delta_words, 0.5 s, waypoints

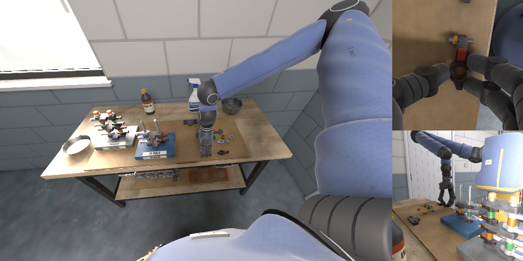R 45 607 433, -1 100 0, 10 0 -100, 16, tips 0 -20 176, 15 19 178, -15 18 178. Base. Head -15 45. Camera 655, 0 72 70, 100 0 0

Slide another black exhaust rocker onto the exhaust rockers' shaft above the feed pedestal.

R left 101 up 134 away 15 ccw 1 close 14t500509496i500492498m500493498 B500500500
